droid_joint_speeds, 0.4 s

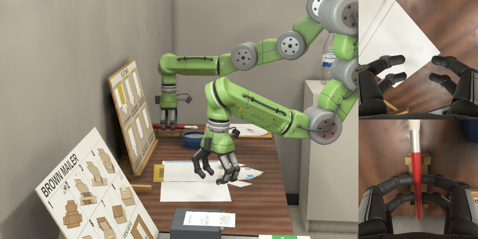R joints 16 38 24 26 33 -106 -72, 633 -350 27, 0 0 -100, -1 100 0, 8, tips 18 -13 130, 18 11 130, -18 11 130, -18 -12 130. L joints 16 -13 33 96 122 149 65, 425 284 51, 5 -4 -100, -78 63 -7, 44, tips 18 30 130, 18 -30 130, -18 -30 130, -18 29 130. Torso joints 726. Base. Camera 359 1881 617, 10 -97 -24, -99 -10 0

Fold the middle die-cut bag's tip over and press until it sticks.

[-0.01, -1.02, 0.78, 0.98, 0.26, -0.35, 0.31, 1.00, 0.000, 0.000, 0.000, 0.000, 0.000, 0.000, 0.000, 0.000, 0.000, 0.000, 0.000, 0.000, 0.00, 0.02, -0.05, 0.01, 0.04, -0.05, 0.04, 0.65, 0.000, 0.000, 0.000, 0.000, 0.000, 0.000, 0.000, 0.000, 0.000, 0.000, 0.000, 0.000, 0.010, 0.000, 0.000, 0.000]
